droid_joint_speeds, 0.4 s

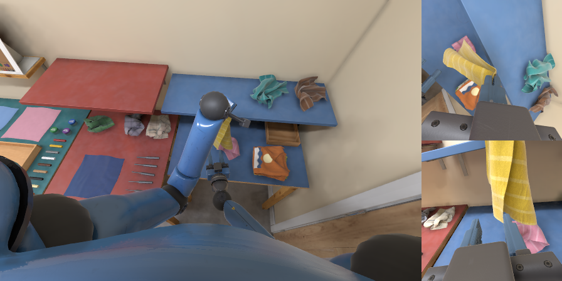R joints -48 -12 92 -87 -35 94, 472 28 1011, 96 21 -18, 22 -98 0, 39. L joints -29 19 122 -8 -106 77, 542 -2 1220, 57 -15 -81, 63 -55 55, 2. Torso joints 843. Base. Camera 98 7 1754, 51 6 -86, 11 -99 0

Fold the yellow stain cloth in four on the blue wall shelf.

[0.00, 0.00, 0.00, 0.00, 0.00, 0.00, 0.59, 0.00, -0.01, 0.01, -0.03, 0.00, -0.41, 1.00, 0.000, 0.000, 0.000, 0.000]
